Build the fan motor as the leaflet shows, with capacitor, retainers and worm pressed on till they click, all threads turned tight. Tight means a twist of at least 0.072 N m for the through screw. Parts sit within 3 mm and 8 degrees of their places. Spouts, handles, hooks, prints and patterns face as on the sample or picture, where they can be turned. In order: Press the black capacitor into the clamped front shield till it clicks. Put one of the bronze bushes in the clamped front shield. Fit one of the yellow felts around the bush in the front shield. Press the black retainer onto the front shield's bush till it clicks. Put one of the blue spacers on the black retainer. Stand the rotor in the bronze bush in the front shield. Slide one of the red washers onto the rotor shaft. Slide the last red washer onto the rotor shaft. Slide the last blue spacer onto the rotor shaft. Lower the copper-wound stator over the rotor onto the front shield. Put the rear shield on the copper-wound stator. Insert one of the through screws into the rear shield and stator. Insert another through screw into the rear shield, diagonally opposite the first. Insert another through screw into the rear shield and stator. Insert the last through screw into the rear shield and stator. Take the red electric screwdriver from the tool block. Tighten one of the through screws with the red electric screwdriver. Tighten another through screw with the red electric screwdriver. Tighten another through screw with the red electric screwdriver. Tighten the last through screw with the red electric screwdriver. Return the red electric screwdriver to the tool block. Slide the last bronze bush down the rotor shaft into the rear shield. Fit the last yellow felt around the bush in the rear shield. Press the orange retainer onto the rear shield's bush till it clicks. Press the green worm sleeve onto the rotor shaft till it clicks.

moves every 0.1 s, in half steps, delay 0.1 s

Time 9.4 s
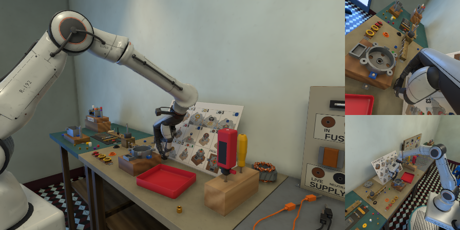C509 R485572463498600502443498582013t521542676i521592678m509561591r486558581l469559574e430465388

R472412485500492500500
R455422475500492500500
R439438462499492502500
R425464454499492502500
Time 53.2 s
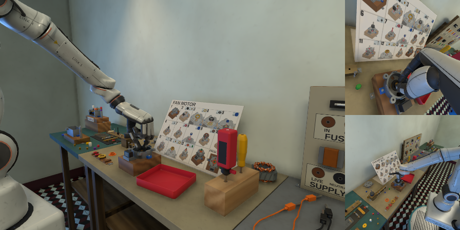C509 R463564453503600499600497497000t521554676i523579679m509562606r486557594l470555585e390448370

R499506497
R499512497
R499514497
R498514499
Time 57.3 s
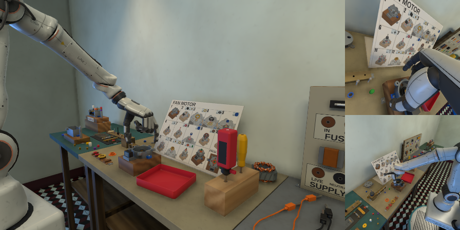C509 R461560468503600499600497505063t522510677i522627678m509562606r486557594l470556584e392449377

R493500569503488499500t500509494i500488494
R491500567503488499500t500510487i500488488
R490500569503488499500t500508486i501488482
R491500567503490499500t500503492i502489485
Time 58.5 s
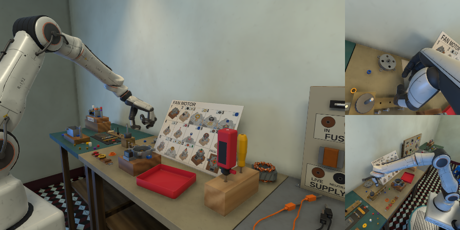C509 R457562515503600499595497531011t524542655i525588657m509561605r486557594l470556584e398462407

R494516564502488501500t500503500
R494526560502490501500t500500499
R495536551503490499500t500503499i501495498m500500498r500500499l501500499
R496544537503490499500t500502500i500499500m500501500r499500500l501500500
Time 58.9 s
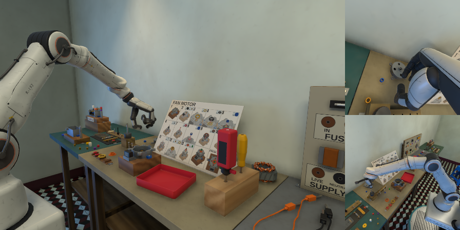C509 R455566530503600499592498539008t525544655i525587657m509561605r486557594l470556584e400471417

R497546524504490500500t500503500i500498499m500501500r500500499
R499542513504492500500t500501501i500502501r500500501l500500501
R500540504503494499500i500501500m500500501
R501534498
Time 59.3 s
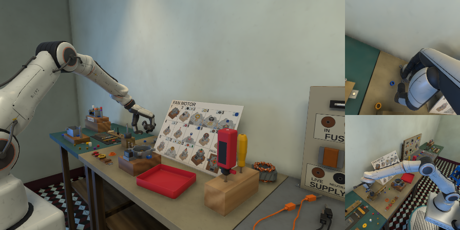C509 R455576536503600500589498546006t525547654i525586656m509562605r486557593l470556584e401476423

R502526497502498501500
R501512498
hold
hold
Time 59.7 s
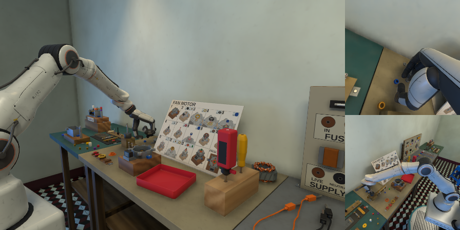C509 R455582537503600500588497548006t525546655i525587656m509562605r486557594l470556585e402478424

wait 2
R501500498
R501508503
R501516510
R499518509
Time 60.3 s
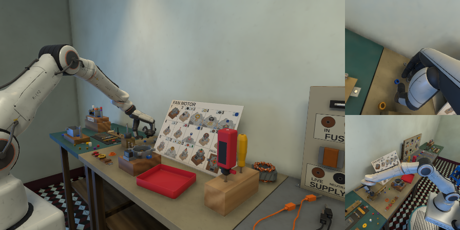C509 R455583537503600500588497547006t525546655i525587656m509562605r486557594l470556585e402479425

R501518503
R501510498
hold
hold
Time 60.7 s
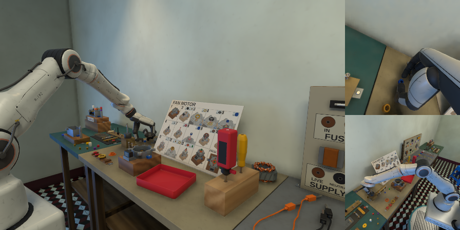C509 R455587539503600500588497547006t525546655i525587656m509562605r486557594l470556585e402481427

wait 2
Rt500505499i500495500
hold
Rt500505500
Ri501495500
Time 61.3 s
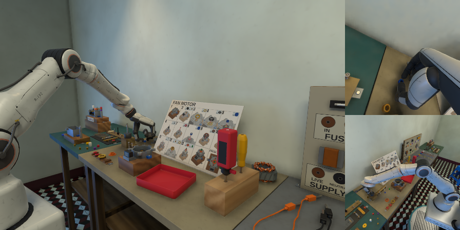C509 R455587539503600501588497547001t525550654i525583657m509562605r486557594l470556585e402481427

Rt500502500i501495500
Rt500499500i500499500
Rt500502498i500499498m500500498r500501497l500500498
Ri500499498m500499495r500500496l501500496
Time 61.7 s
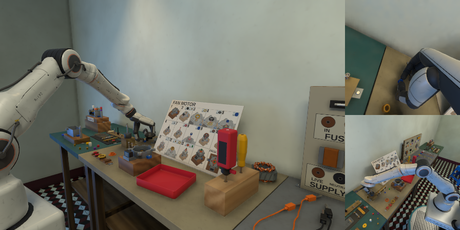C509 R455586539503600501588497547000t525551655i526580657m509562605r486557594l470556585e402481427

Rt500504499i500497499r500500496
Rm500500495r500500496l501501496
Rm500500495r500500496l500501496
Rt501503498r500500496
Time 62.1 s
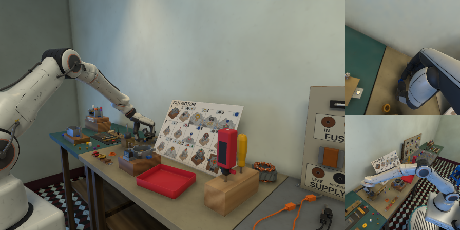C509 R455586539503600501588497547000t524551655i526581657m509561600r486557590l470556580e402481427

Rm500501496r500501497l500501497
R500490496
R500474496r499502498
R502454485501506498500
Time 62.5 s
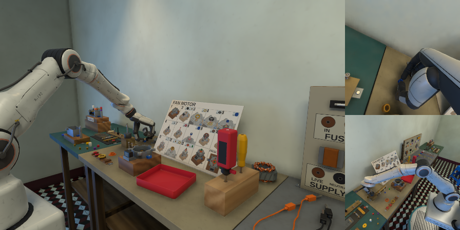C509 R455586539503600500588497547000t525551655i526581657m509562595r486558585l470557576e402481426

R505440465500510500500
R507442439500514500500
R509454412500516500500
R510466396499516502500
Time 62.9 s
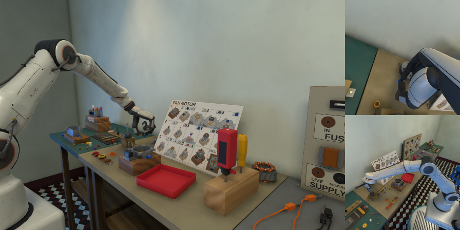C509 R456575532503600501591496541000t525551654i526581657m509562594r486559584l469558576e401473420

R513474391497518501500
R514476389497518501500
R514478389497518501500
R514478389497518501500
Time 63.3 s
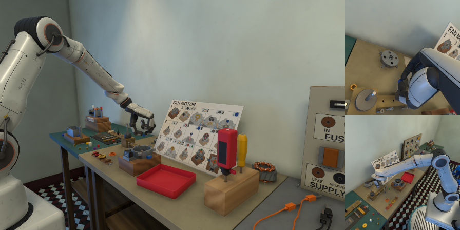C509 R458569509504600501595496530000t525551654i526581657m509562594r486559584l469558576e398461404

R513478391497518501500
R513478391497518501500
R511478390497518501500
R512478392497516501500
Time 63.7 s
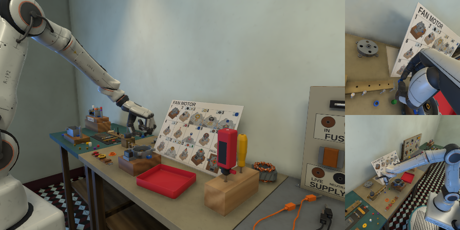C509 R460564485504600501599496517000t525551654i526581657m509562594r486559584l469558576e395453388

R513478391496516500500
R513488395496518500500
R511502409497516501500
R509518433497512501500
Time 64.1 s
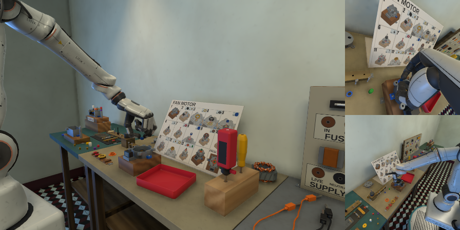C509 R462560462504600500600496504000t525551654i526581657m509562594r486559584l469558576e391448372

R504532463497508501500
R501534487497506501500
R501518498
R500506500
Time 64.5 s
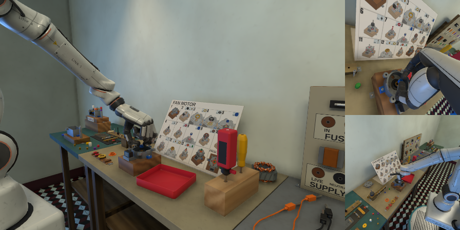C509 R463566453503600500600497498000t525551654i526581657m509562594r486559584l469558576e390448370

hold
hold
R499504497
R500510496
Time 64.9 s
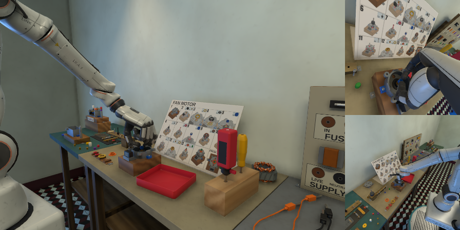C509 R463567453503600499600497497000t525551654i526581657m509562594r486559584l469558576e390448371

R500510496
R499506497
R499502497
hold
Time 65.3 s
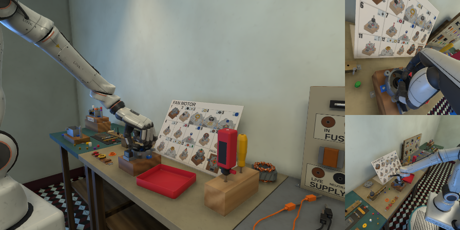C509 R463569452503600499600497497000t525551654i526581657m509562594r486559584l469558576e391448371

hold
R500500500
Rt500502499
Rt500501500i500499500
Rt500499500i500501500
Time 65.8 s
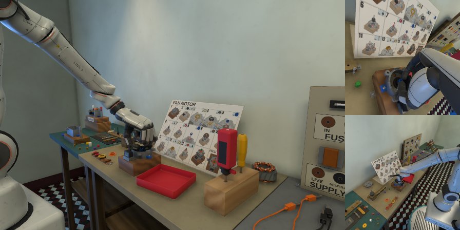C509 R463569452503600499600497497000t525551655i526581657m509562594r486559584l469558576e391448372

Ri500502500
Rt500497500i500503500
Rt500498500i500503500m500500503r500500503l500499502
Rm500499507r500501504l500500504
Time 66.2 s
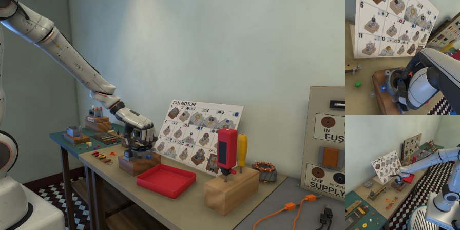C509 R463569452503600499600497497002t525549655i526583657m509562595r486559584l469558576e391448372

Rm500500508r500500505l500500504
Rm500500503r500501504l500500504
Rm499500503r500500503
Rm499500503r500500503l501500502
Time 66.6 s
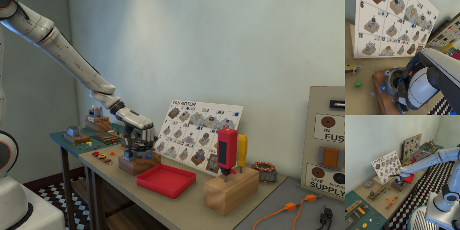C509 R463569452503600499600497497003t525548655i526584657m509562602r486559590l469557581e391448372

Rr500499502l501500502
Rm500500502
R499496497r500499501l500499501
R499484497r500499501
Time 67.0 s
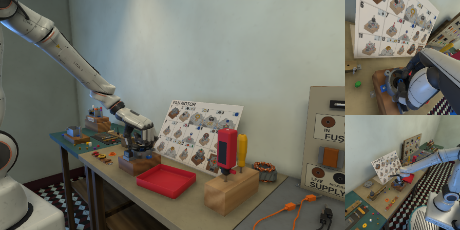C509 R463569452503600499600497497003t525548655i526585657m509561605r486558592l469557583e391448372

R501472498r500499501l501499501
R500478500
hold
hold
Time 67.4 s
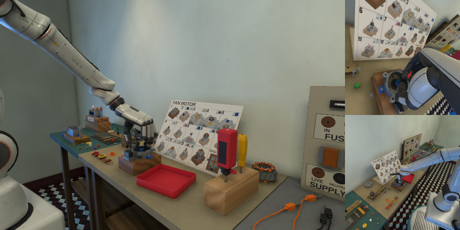C509 R463565452503600499600497497003t525548655i526585657m509561605r486557594l470556584e390448369

R501498498
R499496502t500499500i500501499
R488490523
R476484551
R465476572499500497500i499501500
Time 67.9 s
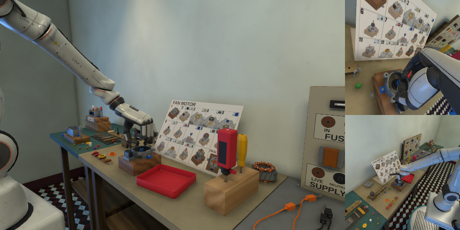C509 R462564454503600499600497497004t525548655i526585656m509561605r486557594l470556584e390448370

R460472584
R456468590501500498500
R456470590
R456468590501498498500
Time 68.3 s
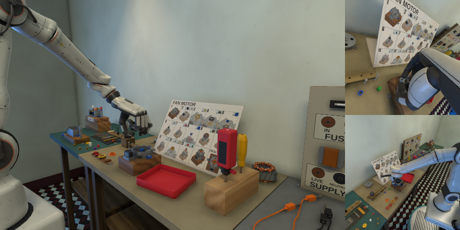C509 R454559472505600499600495497005t525548655i525586656m509561605r486557594l470556584e391450381

R456468590
R457470589
R458470592501500498500
R457470589
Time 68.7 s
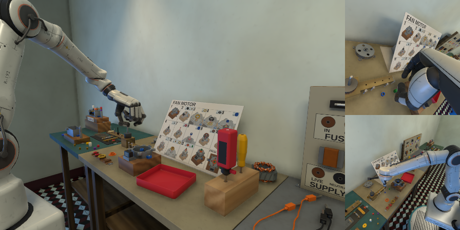C509 R445552493507600498600493497005t525548655i525586656m509561605r486557594l470556584e391455394

R459472585
R463480580503498499500
R469496566
R479516541
